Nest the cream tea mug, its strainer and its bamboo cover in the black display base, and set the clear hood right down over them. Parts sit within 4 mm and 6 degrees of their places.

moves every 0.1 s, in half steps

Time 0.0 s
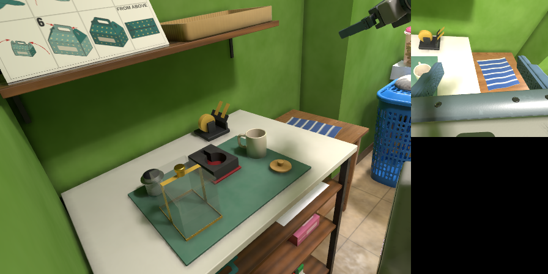C529 R597528428467540586583470546110e596480296

hold
R489514516498498500500
R474534539498496500500e508472560
R456556564492490500500e520458597
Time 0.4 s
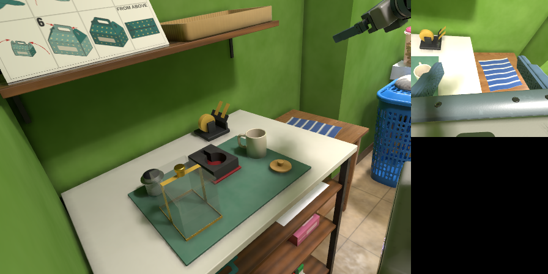C529 R593532433465541585582470548110e598477301

R445568572488482498500
R437572573484474499500
R435574569482472499500
R433578565480470497500
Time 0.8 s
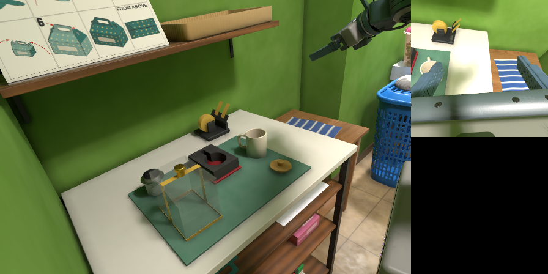C529 R581547447453550572573476564110e606470327

R430580559480468495500
R428582551480468493500
R426586543480468493500
R423586531482466491500
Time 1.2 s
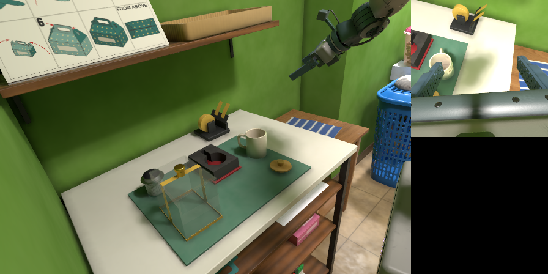C529 R566564457441562552555484582110e614471356

R425588521482466491500
R428588509482466489500
R432588497481466487500
R437588486481466485500
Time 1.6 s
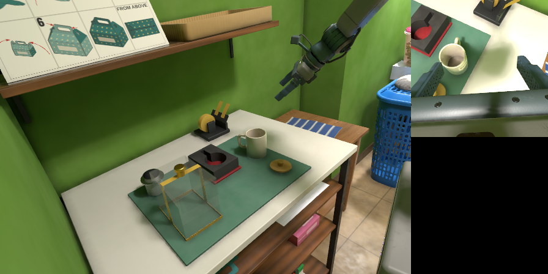C529 R552582459437572529533491594110e614479379

R441588476483466483500
R447588470485468483500
R451586466487470484500e462542560
R461574468490478488500
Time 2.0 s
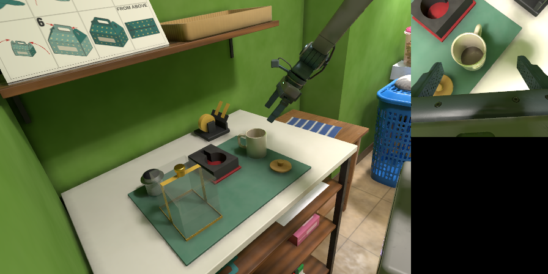C529 R542599453442581507511499599110e607487393

R471558475494486494500
R483534483
R494514492
hold
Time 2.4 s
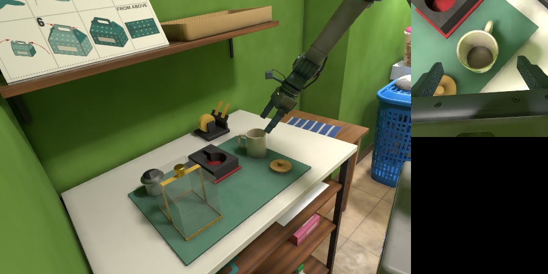C529 R539605450443582503507500600110e604492398

hold
R498502500500500498500
R488518498
R474534497
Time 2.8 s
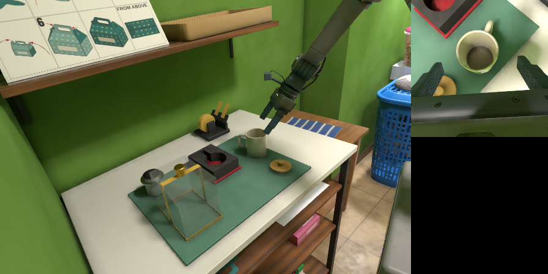C529 R537608450443582503507500600110e603492399

R468546497502500498500
R468544499
R472538501
R476532501
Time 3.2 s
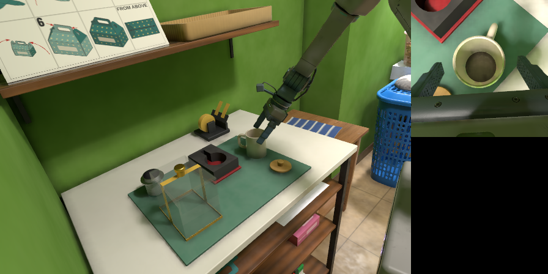C529 R531616450444583504507499600110e600498404

R482524501
R488516500
R494508500500500500500
R498504500
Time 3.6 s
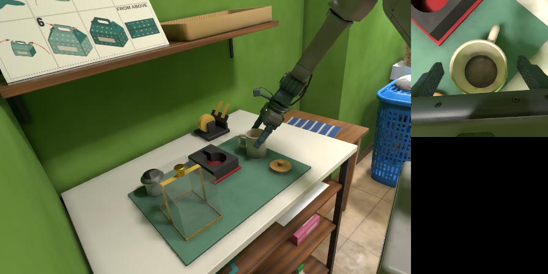C529 R529619450444583504507499600110e598501407

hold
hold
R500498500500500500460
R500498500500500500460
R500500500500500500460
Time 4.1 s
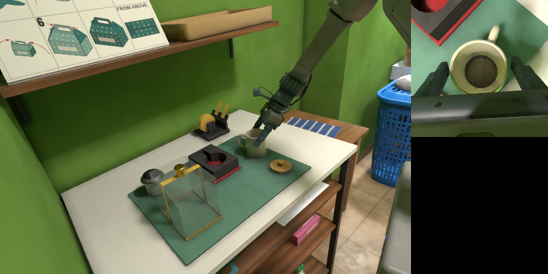C529 R529619450444583504506499600077e598501407

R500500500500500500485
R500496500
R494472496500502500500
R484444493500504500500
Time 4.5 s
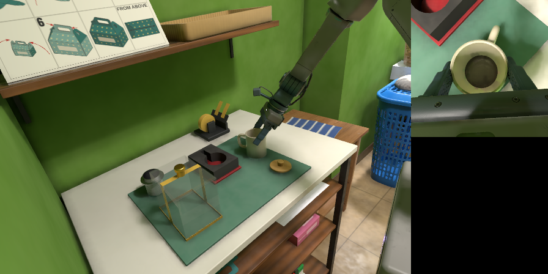C529 R529618450444583504507500600074e598500406

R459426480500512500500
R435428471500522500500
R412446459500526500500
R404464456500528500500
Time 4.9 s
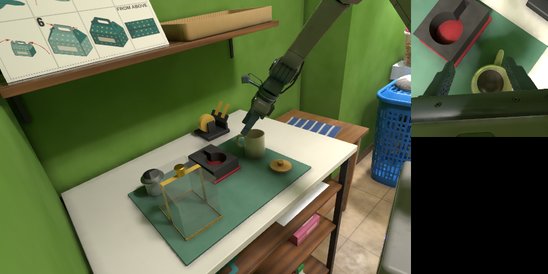C529 R517604445445583511519500598066e590491394

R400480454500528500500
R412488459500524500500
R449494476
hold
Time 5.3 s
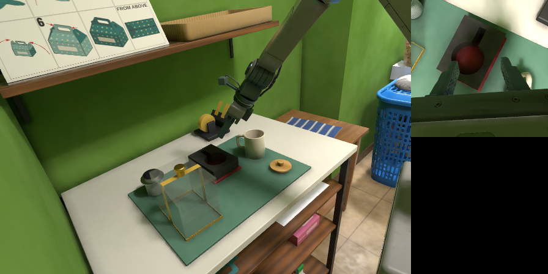C529 R500601437448583519534499594062e577489384

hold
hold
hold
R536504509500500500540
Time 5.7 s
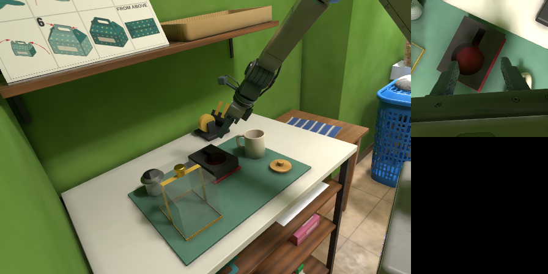C529 R501601437448583520534499594062e578489384

R573508519500498500540
R603508528500498500530
R609510530500496502500
R611512528500496502500
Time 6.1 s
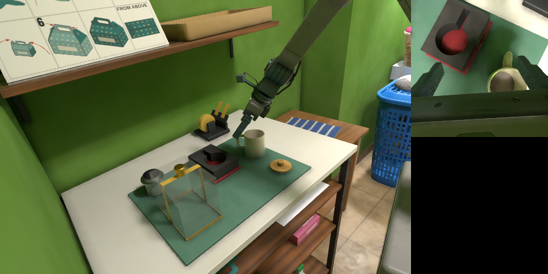C529 R518603442447583519533499594110e591488390

R607512528500496500500
R583508521500496500500
R555506514
R528504507
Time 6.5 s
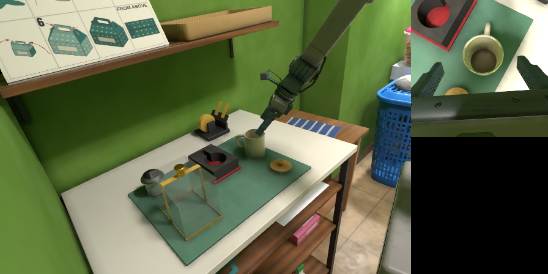C529 R535604446446582518530499595110e603488393

R512502504
hold
hold
R488518504
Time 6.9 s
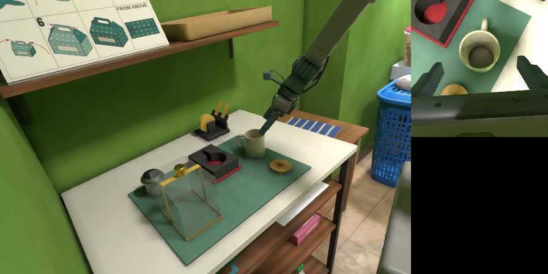C529 R537604446446582518530500595110e604488393

R476538509
R468552511
R468548511
R472540507
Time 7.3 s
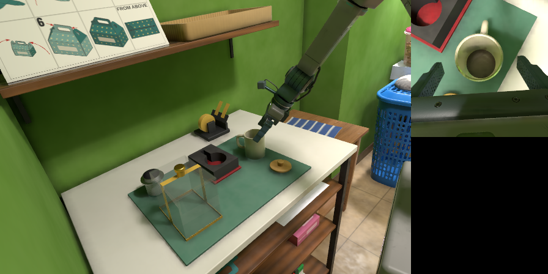C529 R532613448446583517530500595110e603494401

R476532507
R484526507
R490518504
R494508502
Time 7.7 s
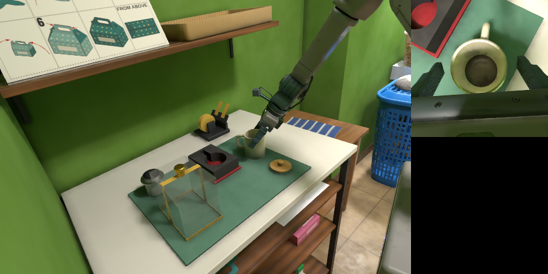C529 R528619449446583517530499595110e602500407

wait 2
R500500500
hold
R500500500500500500460
R500500500500500500460
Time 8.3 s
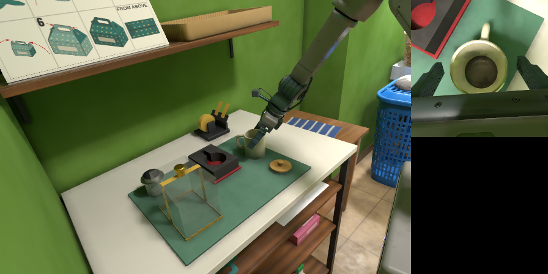C529 R527619449446583518530499595101e602500407

R500500500500500500461
hold
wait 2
R498484498500502500500
R492458496500504500500
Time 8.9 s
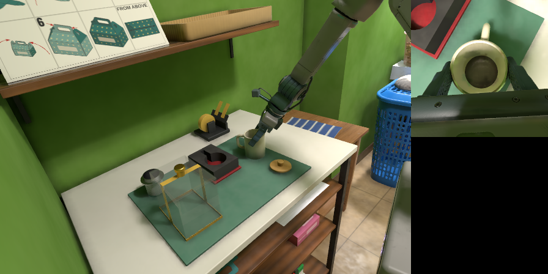C529 R528618449446583518531500595075e602500407

R471434487500508500500
R447424474500516500500
R425434465500522500500
R412450459500526500500
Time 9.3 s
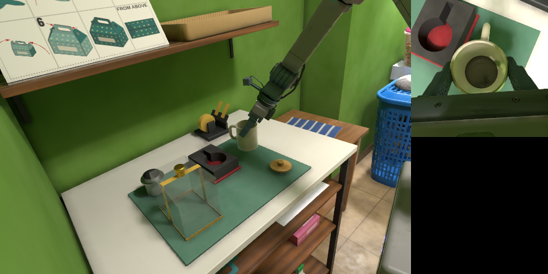C529 R519605446449583523540500592075e590490392

R404468456500526500500
R400482454500526500500
R406492454500524500500e403508424
R416502459500522500500e411516431
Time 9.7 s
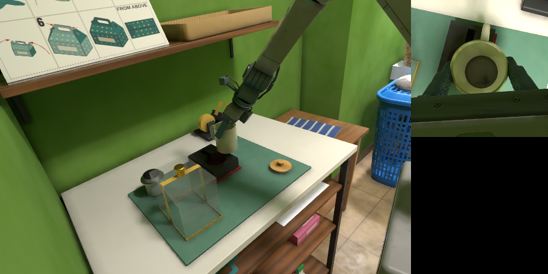C529 R500601437454583531556499583075e570488376

R437512468500516502500e432520451
R459522480
R484520491
R496508498
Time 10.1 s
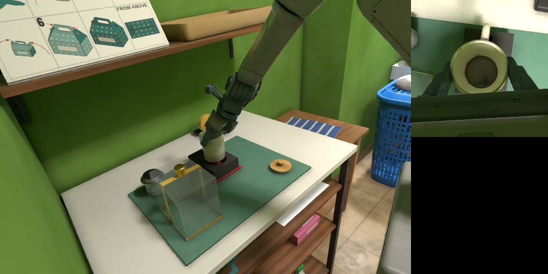C529 R490605433456583535561499579075e560492371

hold
hold
R500500500
hold
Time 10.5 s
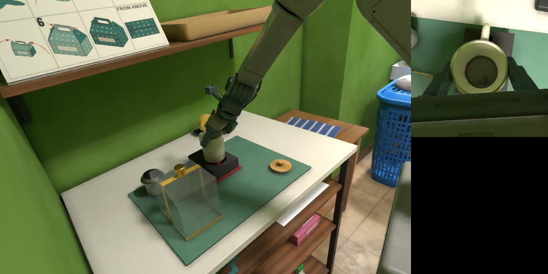C529 R490605433456583535561500579075e560492371

R502508504502500500500
R502516506
R502526506502500498500
R500530504
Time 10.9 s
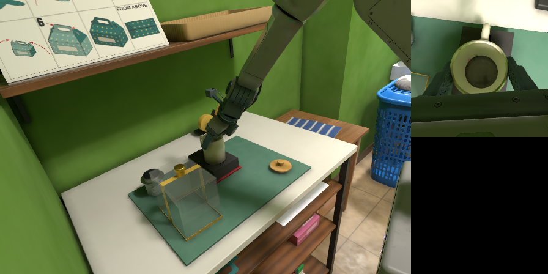C529 R491608434456583535561499579075e561494375

R500532500
R502530500
R502524500
R502520498
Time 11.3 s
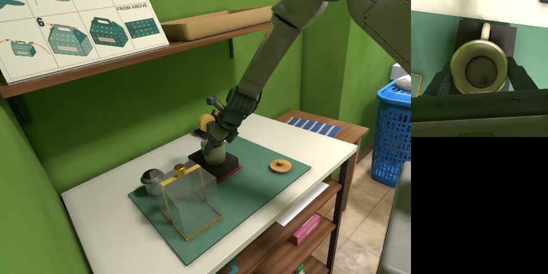C529 R491615434456583536561498579075e562497382

R500514500
R500508500
R500504500
hold
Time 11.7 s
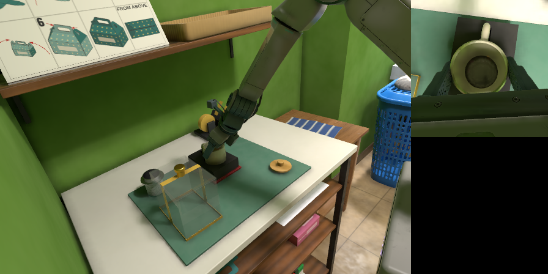C529 R491617434456583536561498579075e562499385

hold
R500502500500500500528
hold
hold
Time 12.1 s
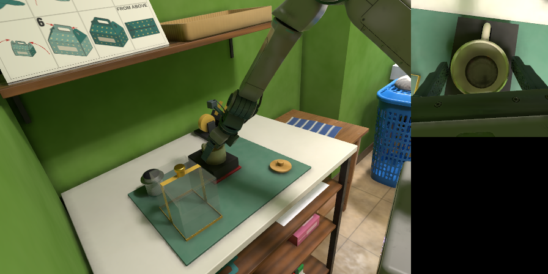C529 R491617434456583536561498579103e563499385

hold
hold
hold
R504466494500498500500
R506434488500494500500
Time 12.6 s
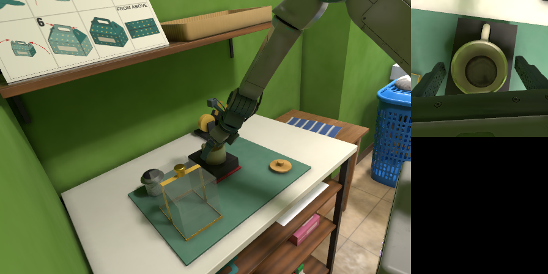C529 R491613434456583535561498580103e563498383

R501422482500480500500
R499442484500468498500
R496454488498460498500
R489456484498460498488
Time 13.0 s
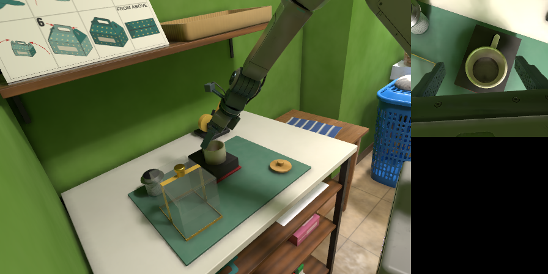C529 R490601430450583524542499591102e566490376

R485456481498460498500
R479460481500460498500
R475464481500460498500
R469468477500460498500
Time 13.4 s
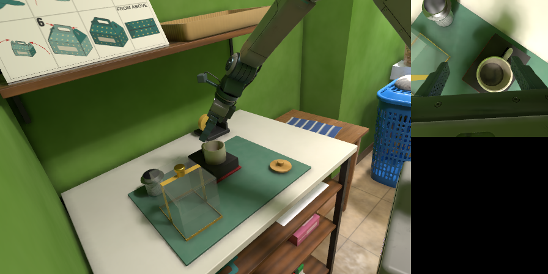C529 R486594426447584510516498599091e569489375

R465478475498460496500
R463484477498460496500
R459490478500460498500
R457496478500460498500
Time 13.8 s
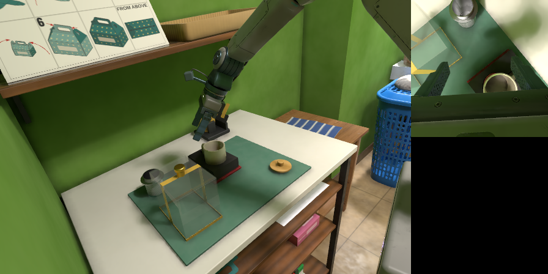C529 R478591422448585494488499599091e566491377

R447504476500464498500
R433512475500468496500
R415520471500480496500
R403528470500492494500
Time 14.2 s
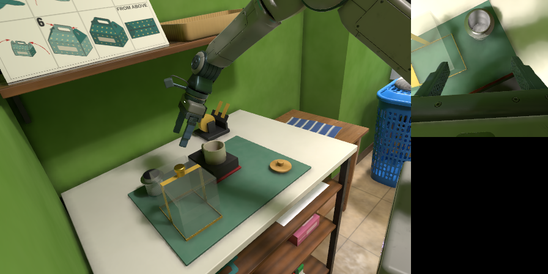C529 R464593417453587485469500595091e557500380

R401536468502500496500
R409542472502502496500
R437542480
R464536489
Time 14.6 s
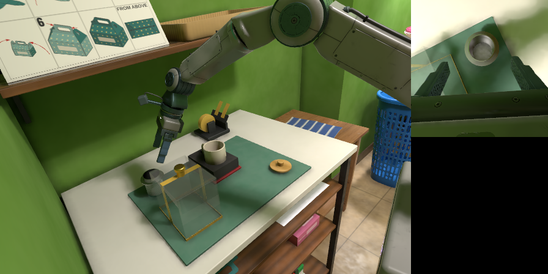C529 R448602412455588485470500595091e543513378

R486522497
hold
hold
hold
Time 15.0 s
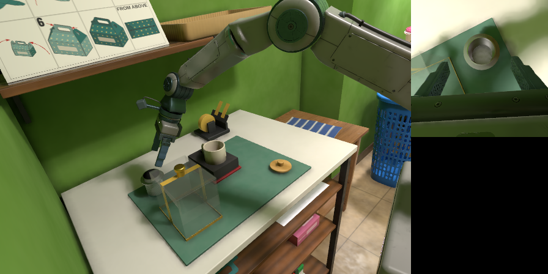C529 R447603411455588486470500595091e542515378

hold
hold
R488520498
R478538497
R470552495
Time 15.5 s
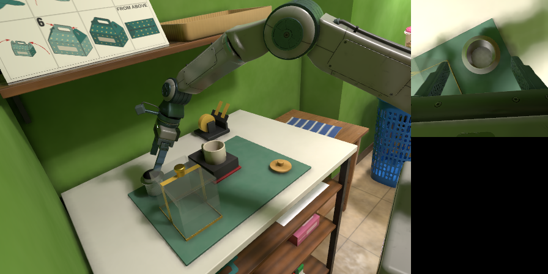C529 R444608411455588486470500595091e540518378

R472548495502500500500
R478542495
R482536495
R486526497
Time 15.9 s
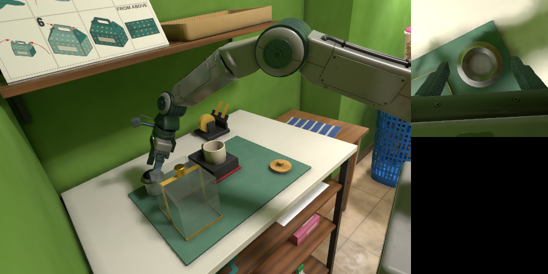C529 R440617410455588486470499595091e536526378

R490518496
R494510498
hold
hold
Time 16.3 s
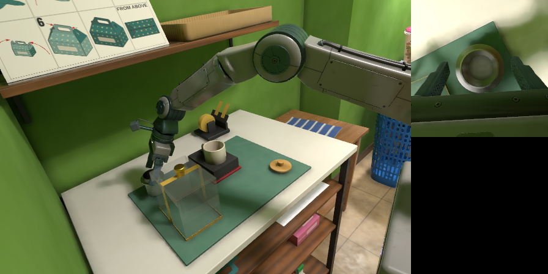C529 R439619410455588486470499595091e534529378

hold
R500498500500500500460
R500500500500500500460
R500500500500500500467
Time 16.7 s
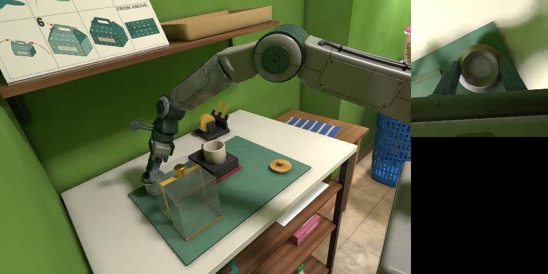C529 R439618410455588486470499595057e534529378

hold
R506484502
R514454505500504500500
R533424517500514500500
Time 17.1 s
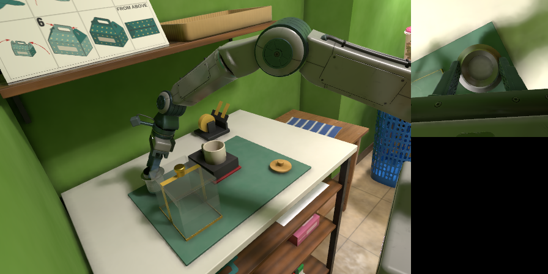C529 R440613411455588487472499596057e536526378

R557412528500526500500
R578418537500536500500
R590426544500540500500
R598436546500542500500
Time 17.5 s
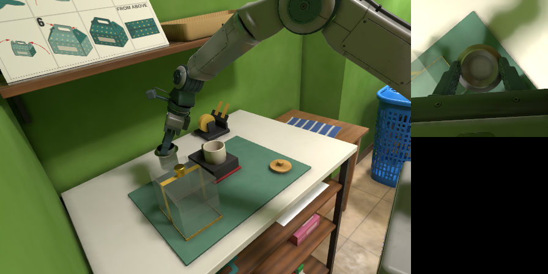C529 R456597418452588499496499600057e546507374

R600444548500542500500
R604450550500542498500
R606456550500542498500
R602468548500540498500
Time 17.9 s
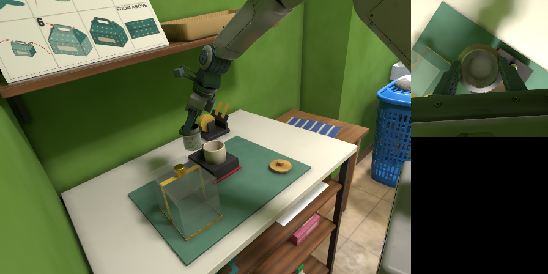C529 R477587428454588513525499597057e558493368

R596484544500534500500
R574502537500524500500
R547520522
R520526509
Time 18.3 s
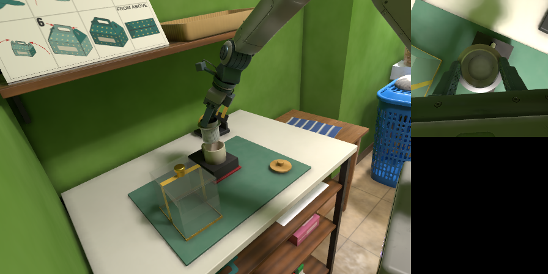C529 R490588434456588519538499592057e564488367

hold
hold
R500498500
hold
R500502500
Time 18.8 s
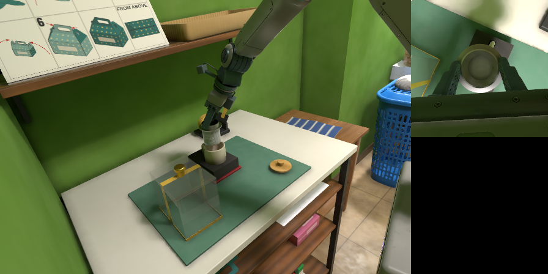C529 R490590434456588519538499592057e564488368

R502514498502500500500
R504530498502502498500
R504546498502502498500
R502552500
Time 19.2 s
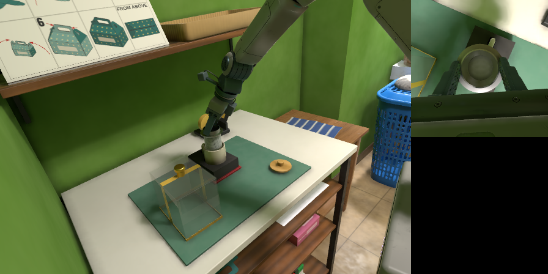C529 R491596433457588520539498592057e562490369

R502554500e495518532
R500548502
R500540500
R500532500
